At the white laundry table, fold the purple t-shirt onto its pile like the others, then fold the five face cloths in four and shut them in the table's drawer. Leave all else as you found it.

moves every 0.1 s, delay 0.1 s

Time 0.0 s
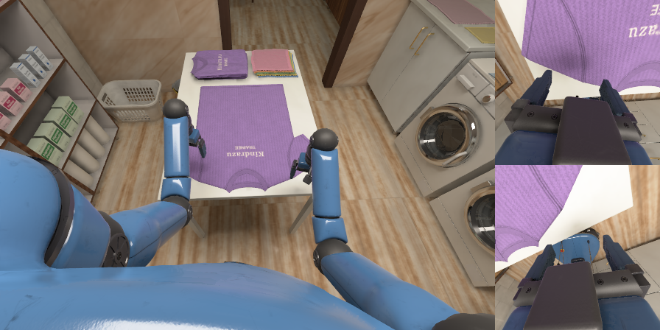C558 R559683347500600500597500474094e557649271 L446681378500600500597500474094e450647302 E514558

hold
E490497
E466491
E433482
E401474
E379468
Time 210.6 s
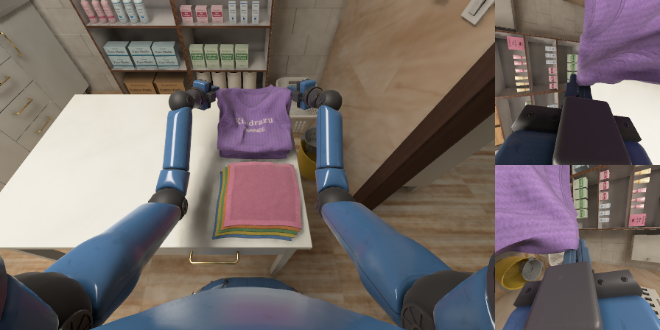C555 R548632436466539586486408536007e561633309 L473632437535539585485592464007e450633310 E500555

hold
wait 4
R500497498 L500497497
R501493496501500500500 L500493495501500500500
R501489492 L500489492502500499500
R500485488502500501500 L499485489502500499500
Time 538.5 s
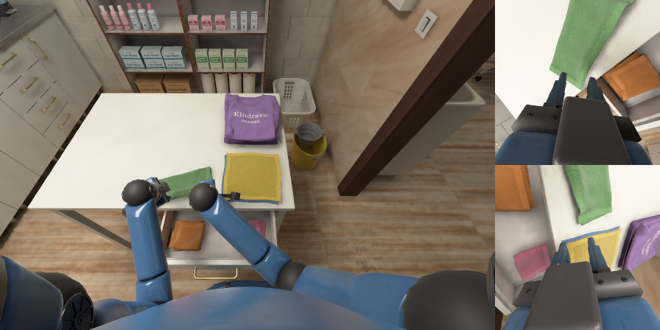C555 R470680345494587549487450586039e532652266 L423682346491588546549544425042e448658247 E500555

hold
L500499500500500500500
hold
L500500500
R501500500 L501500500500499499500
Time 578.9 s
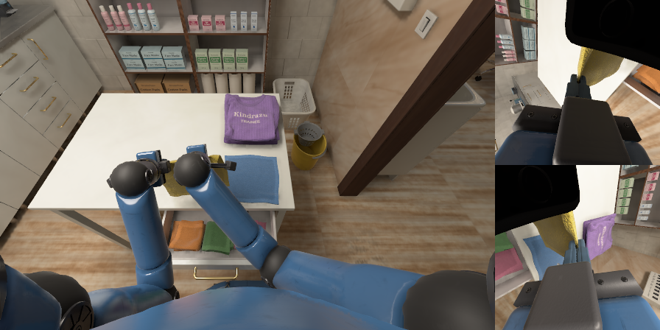C555 R464641355490572569490430571005e520646275 L432641351489572568511569429004e446657256 E500555

R482502493 L481502493501499500500
R487501494500499500500 L486501495
R492501496 L491501496500499500500
R496500499
R499500500
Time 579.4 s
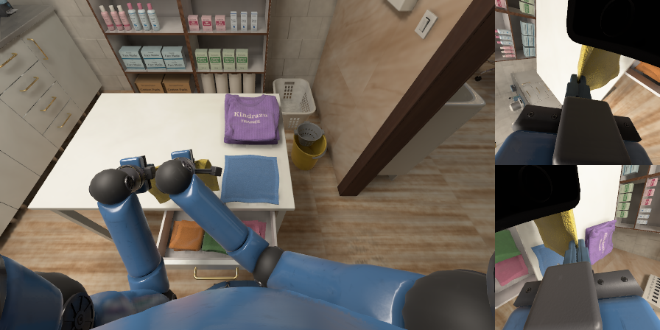C555 R456642352489572568489431571005e516644274 L424642347489572568512569429004e446658254 E500555

hold
hold
hold
hold
hold
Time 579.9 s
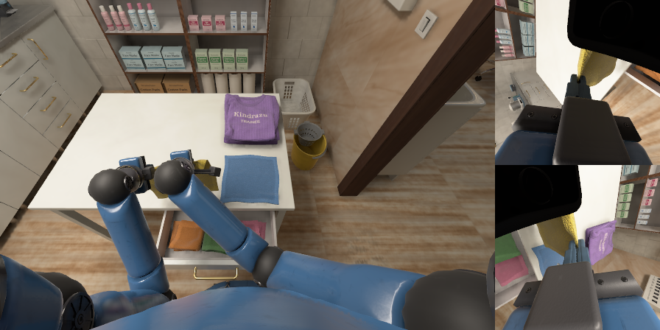C555 R456642353489572568489431571005e516644274 L424642347489572568512569429004e446658254 E500555

hold
hold
hold
hold
hold
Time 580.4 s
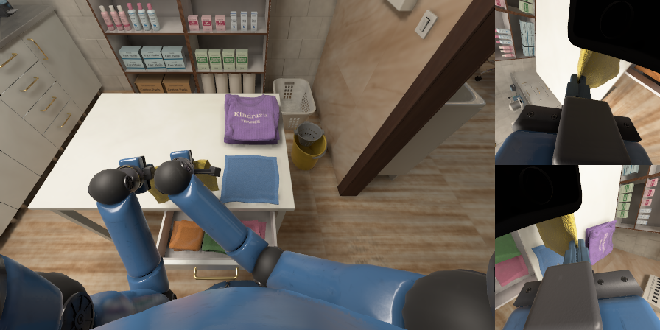C555 R456642353489572568489431571005e516644274 L424642347489572568512569429004e446658254 E500555

hold
hold
hold
hold
hold
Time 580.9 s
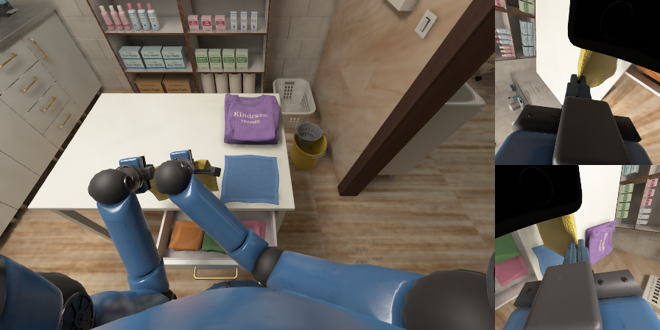C555 R456642353489572568489431571005e516644274 L424642347489572568512569429004e446658254 E500555

hold
hold
R498503500 L498503501
R496507501 L495507501500501500500
R495510501501501500500 L493510502
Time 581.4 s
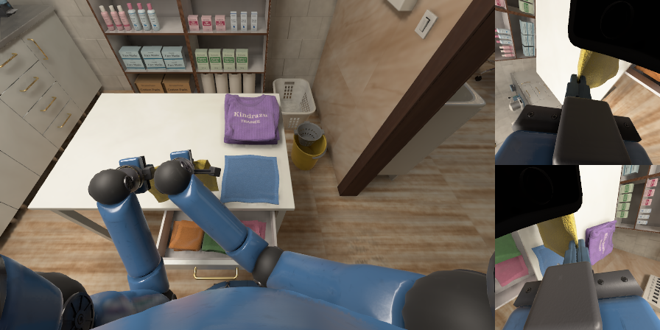C555 R455643353489572568489431571005e516644274 L424643348489572568512569429004e446658253 E500555

R494513503 L493513504500501500500
R495516508 L494516509
R496518514 L496517514
R497519519 L497518520
R498519523 L497520523
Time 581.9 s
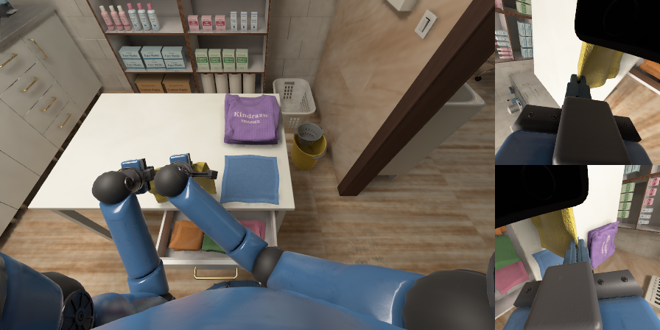C555 R453652357490572569490430571005e517644275 L421652353490572568511569428004e446658253 E500555

R497519524500500500500 L497520523501500500500
R497520522 L496519521
R497520521 L496520521
R497519521 L497520521
R497518522 L497518521
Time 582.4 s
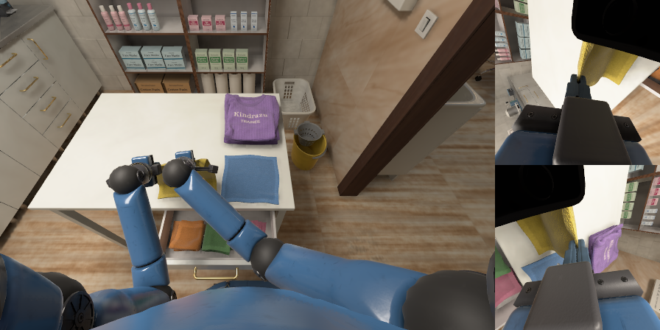C555 R451663370490572569490431571005e516641281 L419663365490572569510569429004e445657258 E500555

R497518522 L497517521
R497516522 L496516522
R497516523501500500500 L496516522501500500500
R496515524502500500500 L496515523
R497514524 L496515523502500500500
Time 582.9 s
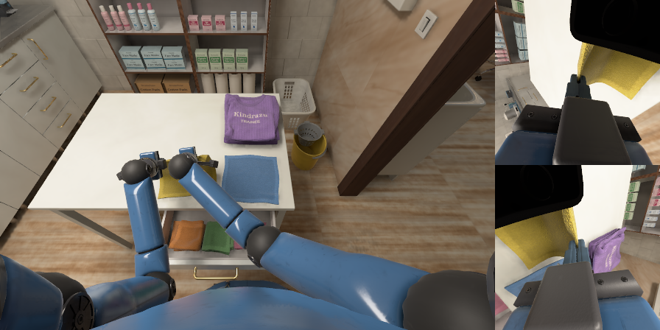C555 R449673382490572569490430571005e512636288 L417673378490572569510570429004e443656265 E500555

R497513522502499500500 L496513522
R497511520 L497511519502499501500
R498508515502500500500 L498507514
R499504509 L498504509501500500500
R500502504 L499502504
